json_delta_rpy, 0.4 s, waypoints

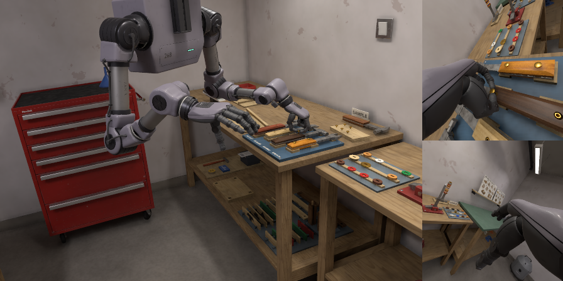R 494 -250 276, 53 18 -83, 82 13 56, 96, tips 15 -12 123, 26 105 124, 5 106 125, -16 106 122, -40 102 103. L 375 389 49, 0 0 -100, -96 -28 0, 2, tips 15 -34 108, 22 -56 109, 5 -45 63, -12 -43 56, -28 -40 51. Base. Camera 987 -949 606, -60 71 -36, 78 61 -8

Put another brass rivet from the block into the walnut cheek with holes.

{"right": {"position": {"x": 0.0, "y": -0.3, "z": 0.1}}, "left": {"position": {"x": -0.4, "y": -0.1, "z": -2.8}, "grip": 0.00, "thumb": {"thumb_x": 1.6, "thumb_y": -4.8, "thumb_z": -2.0}, "index": {"index_x": 0.0, "index_y": 4.6, "index_z": -2.2}, "middle": {"middle_x": 0.0, "middle_y": 0.0, "middle_z": -0.1}, "ring": {"ring_x": 0.2, "ring_y": 0.8, "ring_z": 0.7}, "little": {"little_x": 0.2, "little_y": -0.1, "little_z": -0.1}}}
